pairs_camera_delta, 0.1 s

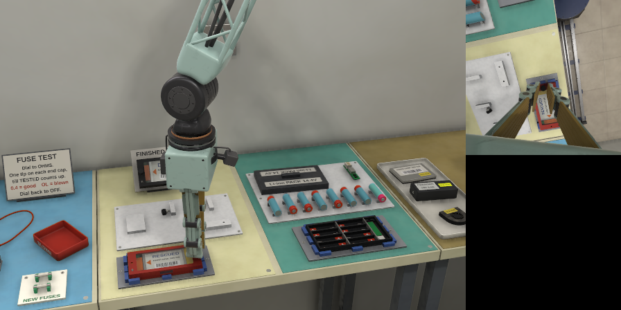R -78 184 1177, 0 88 47, -12 47 -87, 22. Base. Camera 768, -1 -88 -48

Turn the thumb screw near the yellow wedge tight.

rotation rx=-0.1 ry=-18.0 rz=-9.7 | base forward=+0 left=+0 turn_left=+0.0
